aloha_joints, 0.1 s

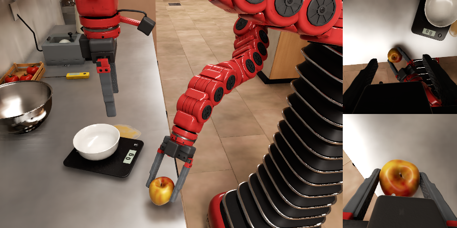R joints -13 12 -26 14 -36 -20 -8, 560 316 54, 42 45 -79, 73 -68 0, 67. L joints 55 36 -27 5 16 -40 6, 655 282 323, 0 0 -100, 0 -100 0, 80. Torso joints 829. Camera 588 759 614, -10 -81 -58, -99 12 0
[0.956, 0.622, -0.474, 0.088, 0.275, -0.694, 0.109, 1.00, -0.220, 0.202, -0.450, 0.236, -0.633, -0.356, -0.134, 0.84, 0.829]

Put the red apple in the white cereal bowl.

[0.957, 0.622, -0.475, 0.088, 0.274, -0.694, 0.109, 1.00, -0.246, 0.207, -0.481, 0.284, -0.670, -0.417, -0.184, 0.72, 0.829]
